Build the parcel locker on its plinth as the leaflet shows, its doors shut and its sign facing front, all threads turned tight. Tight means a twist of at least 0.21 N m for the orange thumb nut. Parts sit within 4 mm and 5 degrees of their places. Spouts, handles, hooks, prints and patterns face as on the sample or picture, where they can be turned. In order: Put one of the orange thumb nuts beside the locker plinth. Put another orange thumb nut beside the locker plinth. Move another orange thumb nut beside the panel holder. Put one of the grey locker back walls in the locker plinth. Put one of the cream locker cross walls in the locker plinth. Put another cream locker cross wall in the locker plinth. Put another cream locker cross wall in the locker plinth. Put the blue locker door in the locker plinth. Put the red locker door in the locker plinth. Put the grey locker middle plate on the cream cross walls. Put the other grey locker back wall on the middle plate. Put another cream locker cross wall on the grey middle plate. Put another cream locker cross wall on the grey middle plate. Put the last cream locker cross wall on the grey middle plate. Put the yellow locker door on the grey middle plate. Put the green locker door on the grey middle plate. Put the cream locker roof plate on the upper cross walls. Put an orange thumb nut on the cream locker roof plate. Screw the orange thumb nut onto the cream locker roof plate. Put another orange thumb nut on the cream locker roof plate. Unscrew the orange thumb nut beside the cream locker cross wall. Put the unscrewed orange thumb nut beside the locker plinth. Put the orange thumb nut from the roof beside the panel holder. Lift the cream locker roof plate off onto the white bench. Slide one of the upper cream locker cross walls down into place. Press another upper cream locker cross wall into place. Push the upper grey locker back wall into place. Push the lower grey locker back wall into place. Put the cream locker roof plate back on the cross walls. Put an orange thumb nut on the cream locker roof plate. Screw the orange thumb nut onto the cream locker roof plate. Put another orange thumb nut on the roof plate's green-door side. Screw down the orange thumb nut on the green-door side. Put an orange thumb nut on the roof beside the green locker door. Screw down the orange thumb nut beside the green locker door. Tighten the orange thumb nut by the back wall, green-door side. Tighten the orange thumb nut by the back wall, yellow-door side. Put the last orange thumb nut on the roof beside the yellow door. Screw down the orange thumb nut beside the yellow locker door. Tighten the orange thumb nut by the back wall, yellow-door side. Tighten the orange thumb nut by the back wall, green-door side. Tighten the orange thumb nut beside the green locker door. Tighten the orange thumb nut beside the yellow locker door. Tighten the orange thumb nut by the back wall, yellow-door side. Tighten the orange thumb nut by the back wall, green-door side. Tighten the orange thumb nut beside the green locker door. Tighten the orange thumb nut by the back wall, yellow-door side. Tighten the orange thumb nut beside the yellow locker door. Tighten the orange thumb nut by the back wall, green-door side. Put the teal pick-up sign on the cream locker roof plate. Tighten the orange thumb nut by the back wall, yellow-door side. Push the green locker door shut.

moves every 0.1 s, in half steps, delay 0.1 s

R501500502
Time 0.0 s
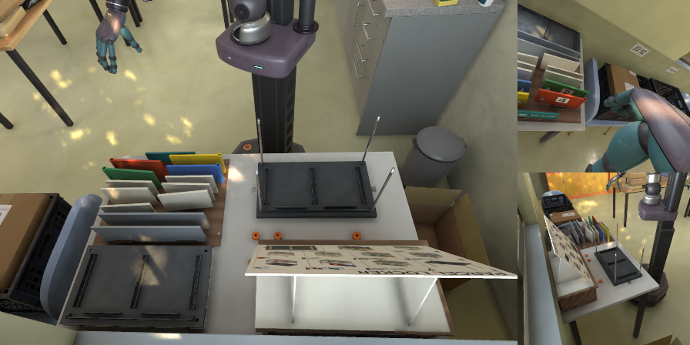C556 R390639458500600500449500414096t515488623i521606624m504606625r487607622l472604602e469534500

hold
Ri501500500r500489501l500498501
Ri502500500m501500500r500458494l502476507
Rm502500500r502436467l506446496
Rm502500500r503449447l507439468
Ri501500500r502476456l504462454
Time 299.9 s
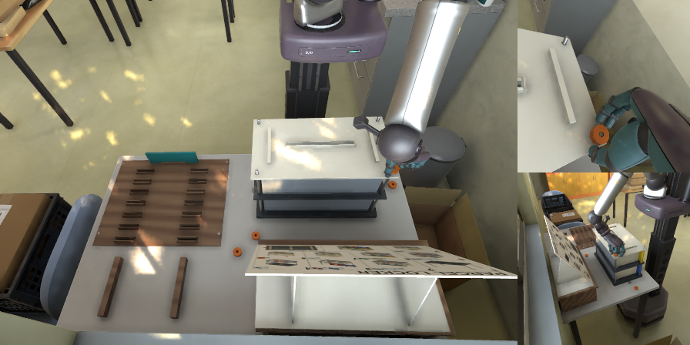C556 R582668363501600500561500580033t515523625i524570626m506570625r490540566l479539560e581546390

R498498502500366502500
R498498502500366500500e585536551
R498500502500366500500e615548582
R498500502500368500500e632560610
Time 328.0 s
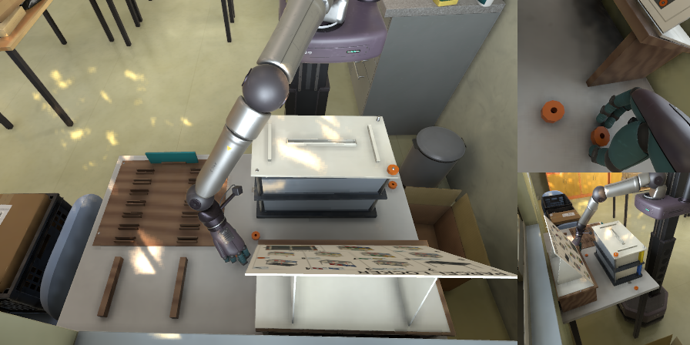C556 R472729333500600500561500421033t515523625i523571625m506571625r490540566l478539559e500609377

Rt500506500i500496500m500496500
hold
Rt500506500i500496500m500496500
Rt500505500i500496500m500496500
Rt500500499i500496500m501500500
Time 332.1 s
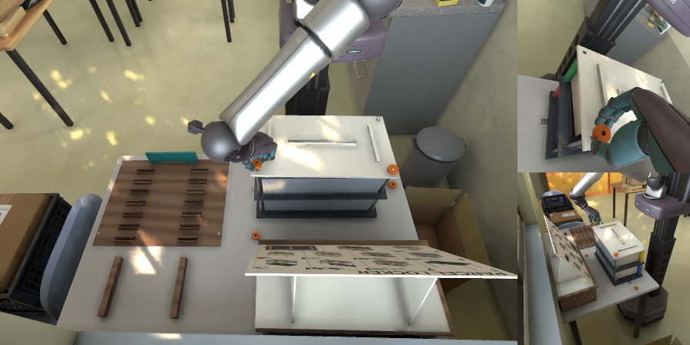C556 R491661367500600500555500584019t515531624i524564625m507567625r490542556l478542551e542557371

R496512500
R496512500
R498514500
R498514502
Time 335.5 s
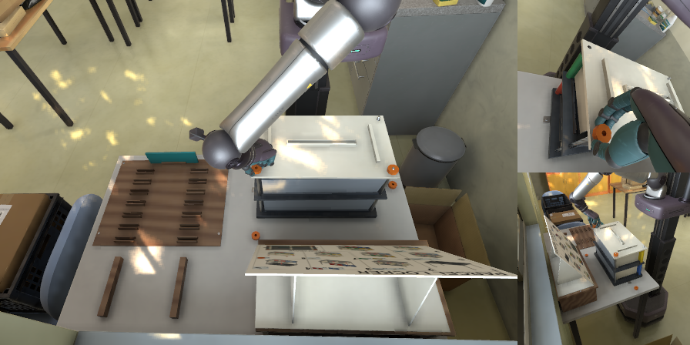C556 R490666366500600500555500583019t515531624i524564625m506566625r490543556l478542551e541561370

hold
hold
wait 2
R500506502
R500510502
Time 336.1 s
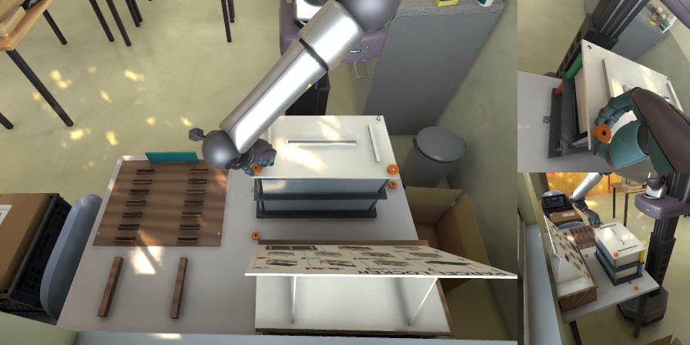C556 R490666366500600500555500584019t515532624i524564625m506567625r490543556l478542551e541561370

R500514502
R500518502
R498500502
hold
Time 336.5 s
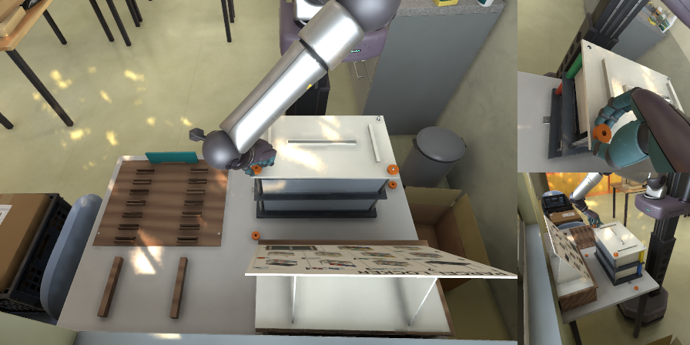C556 R490666366500600500555500583019t515531624i524564624m506566625r490543556l478542551e541561370

hold
hold
hold
hold
R500502502
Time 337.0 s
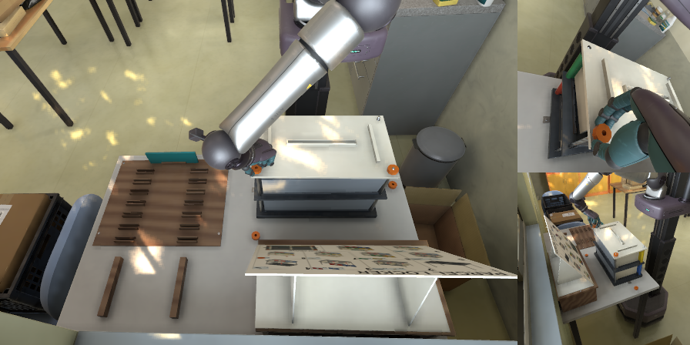C556 R490666366500600500555500584019t515531624i524564625m506567625r490543556l478542551e541561370

R500508502
R500512502
R500516502
R498500502
hold
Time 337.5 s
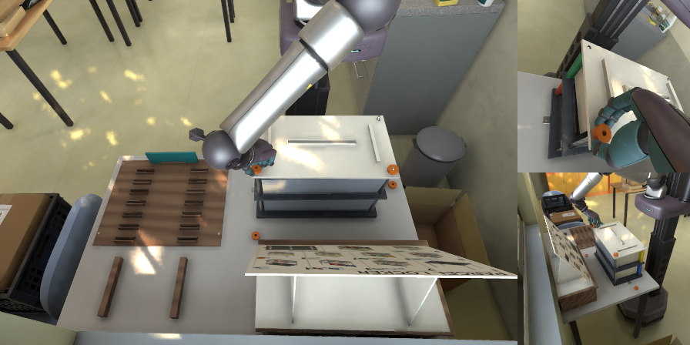C556 R490666366500600500555500583019t515531624i524564624m506566625r490543556l478542551e541561370

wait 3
R500500502
hold
R500498502
R502496502
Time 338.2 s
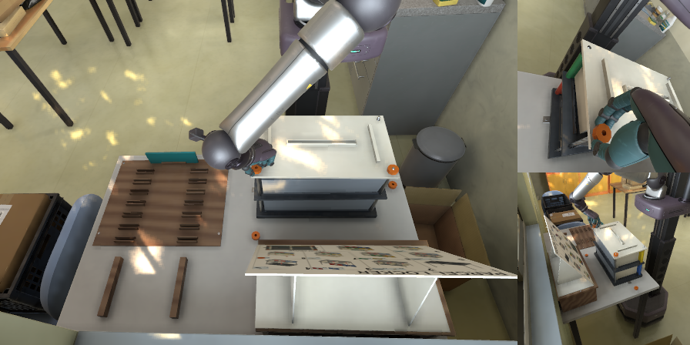C556 R490666366500600500555500584019t515531624i524564625m506567625r490543556l478542551e541561370

hold
R502496502
hold
hold
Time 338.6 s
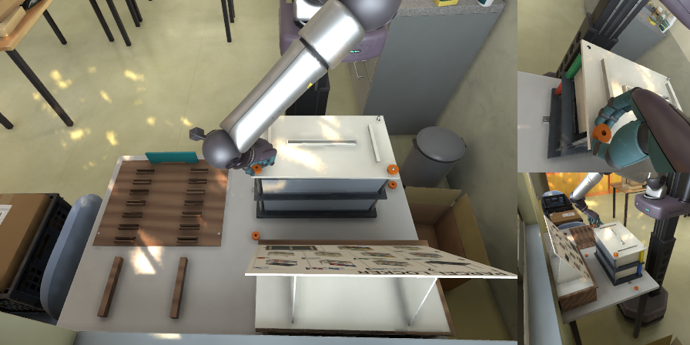C556 R491665366500600500555500584019t515531624i524564625m506567625r490543556l478542551e541560370

R500498504
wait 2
R498500504
hold
R496500502
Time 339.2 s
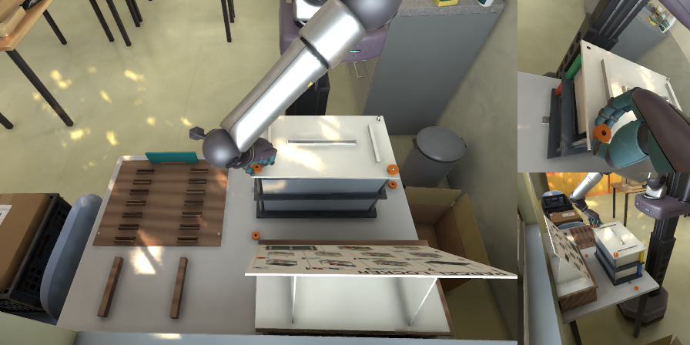C556 R490665366500600500555500584019t515531624i524564625m506567625r490543556l478542551e541560370

hold
R498498500
R500498500
R502498500
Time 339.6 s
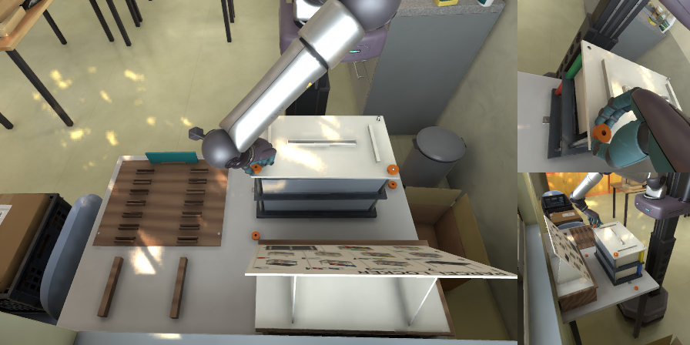C556 R490665366500600500555500584019t515531624i524564625m506567625r490543556l478542551e541560370

hold
R504500502
R502500504
R500500504
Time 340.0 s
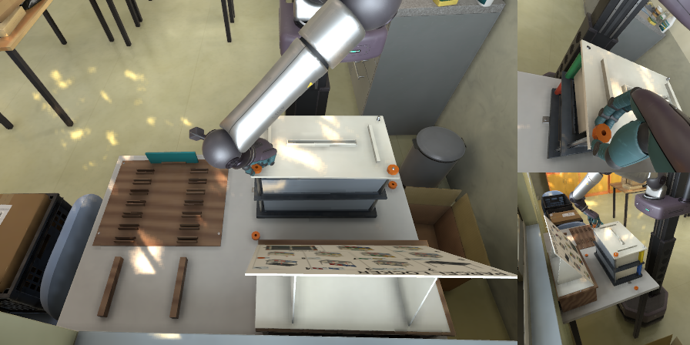C556 R491665366500600500555500584019t515531624i524564625m506566625r490543556l478542551e541560370

R498504504
R498508502
R498510502
R498512502
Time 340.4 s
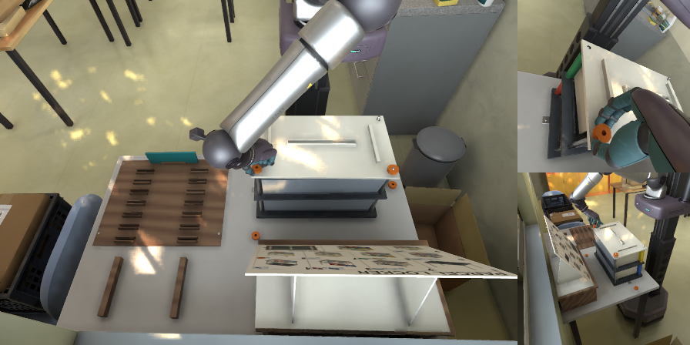C556 R490666366500600500555500583019t515531624i524564625m506567625r490543556l478542551e541561370

R498516502
R500500502
hold
hold
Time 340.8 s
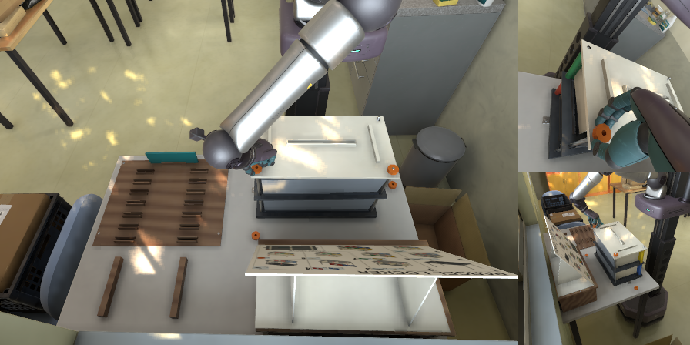C556 R491666366500600500555500583019t515531624i524564625m506567625r490543556l478542551e541561370

R498500502
hold
hold
hold
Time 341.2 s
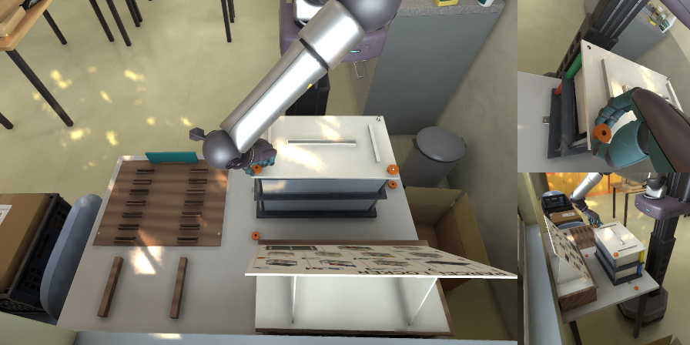C556 R490666366500600500555500583019t515531624i524564625m506567625r490543556l478542551e541561370

R500498502
R500496502
hold
R500496502
R502498502
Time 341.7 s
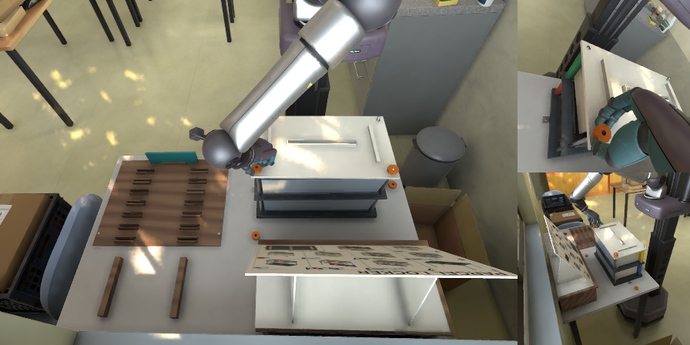C556 R490665366500600500555500584019t515531624i524564625m506567625r490543556l478542551e541560370

R502498502
R502498504
R500498506
R498498506
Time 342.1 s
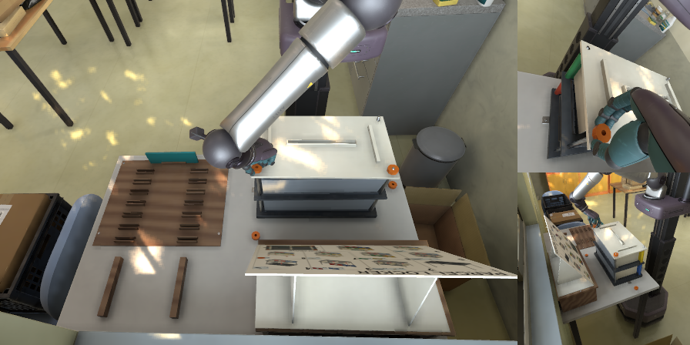C556 R491665366500600500555500584019t516531624i524564625m506566625r490543556l478542551e541560370

R496500504
R496500502
R496500498
R498498498
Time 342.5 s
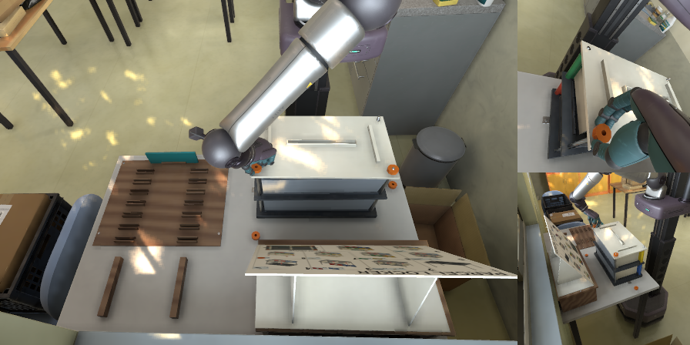C556 R490665366500600500555500584019t515531624i524564625m506567625r490543556l478542551e541560370

R502498496
R504498498
R506500500
R504500504
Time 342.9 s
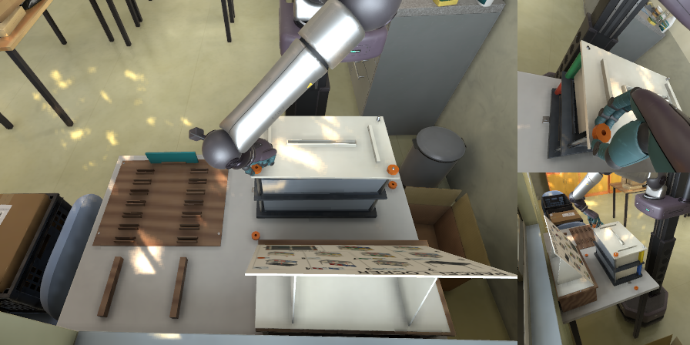C556 R490665366500600500555500583019t516531624i524564625m506567625r490543556l478542551e541560370

R504500506
R500498508
R498498508
R496498506
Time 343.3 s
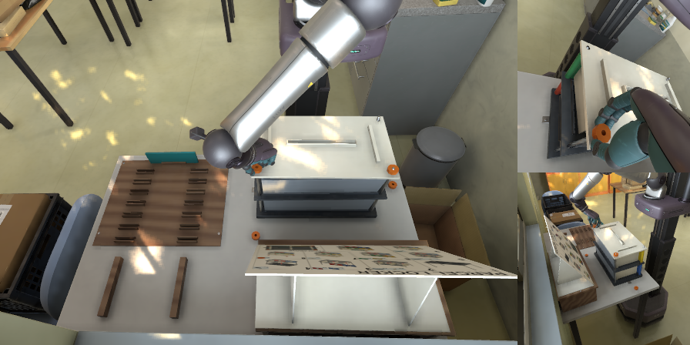C556 R491665366500600500555500584019t516531624i524564625m506566625r490543556l478542551e541560370

R494500504
R494500500
R496500498
R500498496
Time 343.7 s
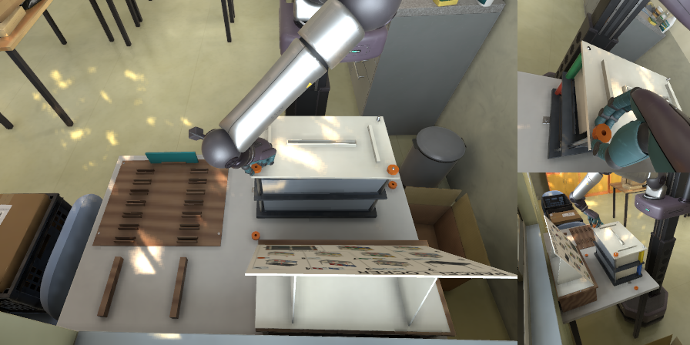C556 R490665366500600500555500584019t515532624i524564625m506567625r490543556l478542551e541560370

R502498496
R502500500
R502502504
R500504504
